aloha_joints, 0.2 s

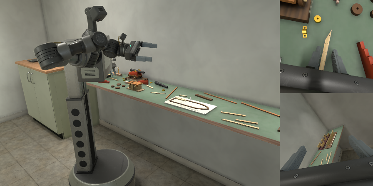R joints 59 108 -35 144 -41 -42 -27, 450 -513 468, 97 -22 -8, -24 -90 -37, 110. L joints 72 128 -117 97 -39 37 -163, 65 643 55, 37 -37 -85, -71 -71 0, 28. Torso joints 744. Base. Camera 438 -1591 651, -5 94 -34, 100 4 -4
[1.252, 2.237, -2.050, 1.687, -0.674, 0.650, -2.851, 0.25, 1.025, 1.891, -0.610, 2.511, -0.714, -0.726, -0.474, 1.00, 0.744, 0.000, 0.000, 0.000]

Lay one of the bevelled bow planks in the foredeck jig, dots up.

[1.252, 2.236, -2.051, 1.687, -0.673, 0.644, -2.850, 0.25, 1.027, 1.891, -0.613, 2.511, -0.713, -0.727, -0.475, 1.00, 0.744, 0.000, 0.000, 0.000]
